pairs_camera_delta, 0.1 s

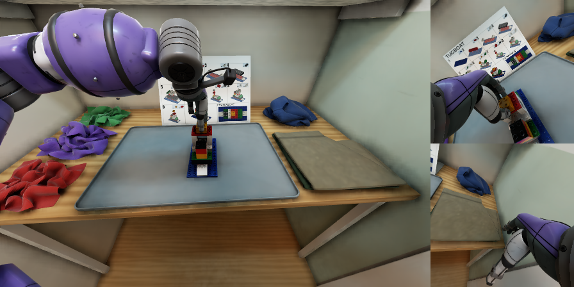R 451 56 253, 0 77 64, 48 -56 68, 96, tips 15 -12 123, 21 106 124, 4 106 125, -13 107 122. L -42 -59 436, 1 77 63, 4 63 -77, 25, tips 16 -26 124, 24 -66 125, 7 -66 125, -10 -42 56. Base. Head 21 39. Camera 369, 0 -77 -63

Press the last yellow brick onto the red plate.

R: position x=+0 y=+0 z=+0 | L: position x=+0 y=+9 z=+8 rotation rx=-0.1 ry=+0.0 rz=+0.1 grip=-15 thumb thumb_x=+5 thumb_y=-39 thumb_z=-18 index index_x=-4 index_y=+22 index_z=-8 middle middle_x=-1 middle_y=+19 middle_z=-9 ring ring_x=+0 ring_y=+1 ring_z=+1 | base forward=+0 left=+0 turn_left=+0.0
